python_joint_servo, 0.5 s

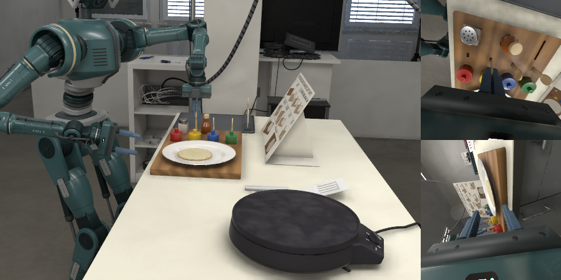R joints -37 44 -6 130 46 -6 74, 362 -197 921, 83 51 -24, -20 -12 -97, 50. L joints 101 34 -113 104 -85 71 -3, 439 129 962, 0 0 -100, 94 33 0, 3. Torso joints 445. Base. Camera 1208 -1494 1432, -38 87 -30, 91 41 3
right.servo_j([-0.649, 0.768, -0.099, 2.262, 0.796, -0.101, 1.294])
right.gripper.move(0.050)
left.servo_j([1.770, 0.590, -1.980, 1.823, -1.475, 1.240, -0.054])
left.gripper.move(0.003)
torso.move(0.445)
base.move(0.000, 0.000, 0.000)

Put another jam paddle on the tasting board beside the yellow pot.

left.servo_j([1.758, 0.587, -1.985, 1.821, -1.486, 1.230, -0.050])
left.gripper.move(0.000)
